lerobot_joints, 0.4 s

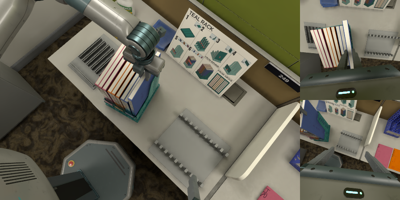R joints 139 72 -124 134 -82 71 41, 484 -327 547, 33 19 -92, 32 -94 -7, 128. L joints 97 28 -100 104 -87 83 -84, 588 105 406, 1 2 -100, 36 -93 -2, 18. Torso joints 905. Camera 413 -141 1139, 17 21 -96, 77 -63 0
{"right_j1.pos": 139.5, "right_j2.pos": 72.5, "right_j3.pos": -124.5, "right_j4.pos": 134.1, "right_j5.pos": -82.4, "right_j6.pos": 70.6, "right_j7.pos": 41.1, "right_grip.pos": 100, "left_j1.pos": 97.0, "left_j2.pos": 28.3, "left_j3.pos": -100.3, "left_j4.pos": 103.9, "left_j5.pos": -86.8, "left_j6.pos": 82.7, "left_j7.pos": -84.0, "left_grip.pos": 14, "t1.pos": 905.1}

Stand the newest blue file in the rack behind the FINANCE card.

{"right_j1.pos": 139.5, "right_j2.pos": 72.5, "right_j3.pos": -124.5, "right_j4.pos": 134.2, "right_j5.pos": -82.4, "right_j6.pos": 70.6, "right_j7.pos": 41.1, "right_grip.pos": 100, "left_j1.pos": 94.9, "left_j2.pos": 27.8, "left_j3.pos": -101.2, "left_j4.pos": 103.6, "left_j5.pos": -89.0, "left_j6.pos": 81.3, "left_j7.pos": -83.6, "left_grip.pos": 0, "t1.pos": 905.4}
